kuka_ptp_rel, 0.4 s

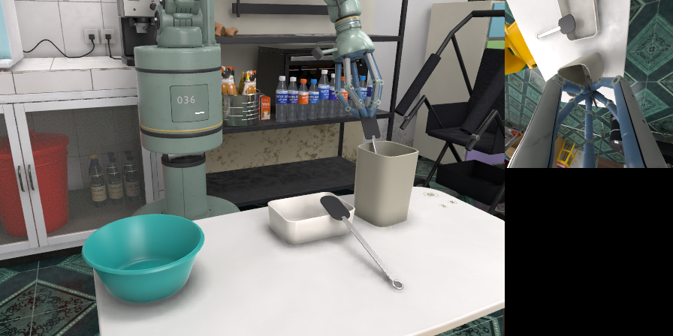R joints -3 21 -17 10 9 17 -83, 658 293 769, 34 10 -93, -44 90 -7, 4, tips 0 -6 187, 10 -3 190, 7 9 190, -4 6 191, 0 0 187. Torso joints 7. Camera 1454 -336 972, -87 37 -33, 39 92 1

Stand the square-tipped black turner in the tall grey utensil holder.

PTP_REL {A1 0.02, A2 0.27, A3 -0.20, A4 0.36, A5 -0.28, A6 -0.72, A7 0.32}
GRIP(69.7)
